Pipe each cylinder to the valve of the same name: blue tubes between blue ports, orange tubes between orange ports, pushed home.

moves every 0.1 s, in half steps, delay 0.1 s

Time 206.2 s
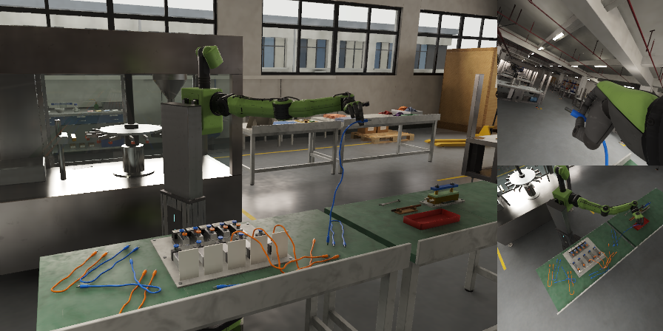C515 R619559648513571431474435429000t519537605i519556607m507545562r490544555e545552708

R492474499501502498500t502521487i505478483m500500499
R496482498t501517490i504482486m500501498r500501499
R498488499t501513494i503485490
Rt501511495i503487491
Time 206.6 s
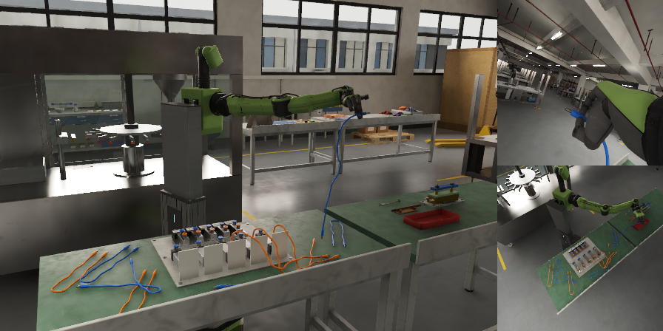C515 R617554648513571431473435429000t519537605i519556607m507546561r490544555e544550708

R497498501m500499501r500499500
hold
hold
hold
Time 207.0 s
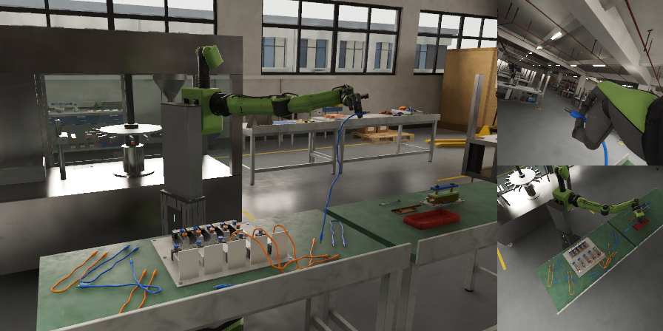C515 R617553648513571431473435429000t519536606i519556608m507545561r490543555e544550708

hold
hold
hold
hold
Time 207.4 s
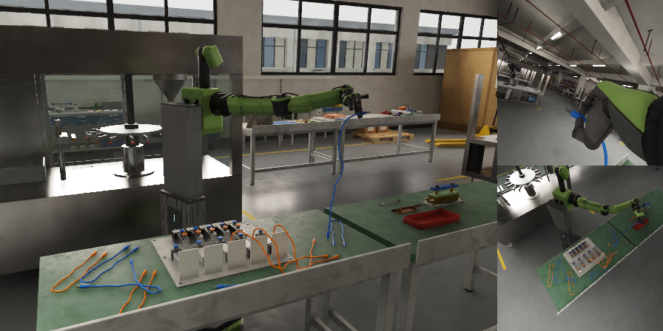C515 R617553648513571431473435429000t519536606i519556608m507545562r490543555e544550708

B501500498
B503500491
B506500482
R500498500 B509500472
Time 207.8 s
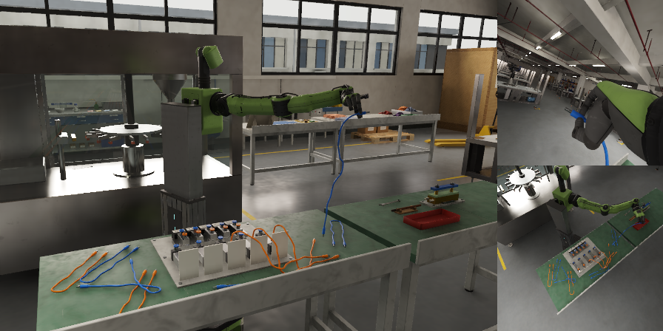C515 R616553646513571431472435429000t519536606i519556608m507545562r490543555e544550707

R499498497 B513500464
B516499456
B518499449
R500500500 B520499443
